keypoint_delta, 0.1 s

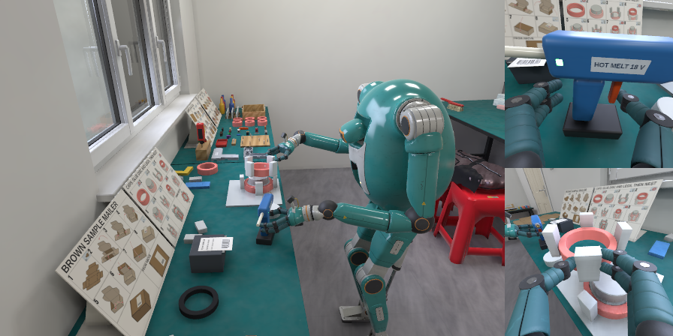R 72 600 1534, -67 22 -71, -73 1 69, 31, tips 0 -25 145, 12 23 146, -12 23 146. L 25 676 1092, -94 27 20, 21 0 98, 77, tips 0 48 145, 12 -47 146, -12 -47 147. Base. Camera 761, -2 39 92, 100 4 0

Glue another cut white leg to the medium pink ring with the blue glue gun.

R497495536483524521507521503t500515495i500489497m500489497 L500500499499500496501500505t500497501i500500500m500500500 B500500500
